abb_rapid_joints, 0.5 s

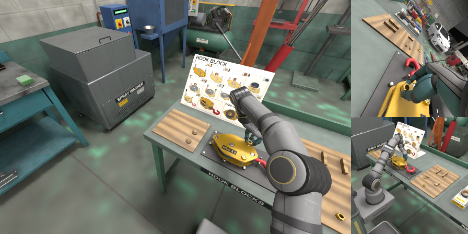R joints -11 50 31 56 -45 110 144, 506 135 66, 0 1 -100, -31 -95 -1, 6, tips 10 27 104, 13 53 105, 5 37 53. Torso joints 483. Base. Camera 10 203 589, 61 38 -70, 53 -85 0
MoveAbsJ [-11.3,50.0,31.4,55.7,-45.0,109.9,143.6], vmax, fine, tool0;
g_MoveTo 5.8;
Set_thumb [10.4,26.5,104.2];
Set_index [12.8,52.6,104.8];
Set_middle [5.1,37.3,53.0];
Set_torso [483.2];
Set_base [0.0,0.0,0.0];

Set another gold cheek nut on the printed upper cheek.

MoveAbsJ [-11.8,50.9,31.0,53.7,-44.2,111.6,145.3], vmax, fine, tool0;
g_MoveTo 0.0;
Set_thumb [15.1,38.6,100.2];
Set_index [14.8,42.7,101.8];
Set_middle [5.1,37.4,53.0];
Set_base [0.1,-0.1,0.0];
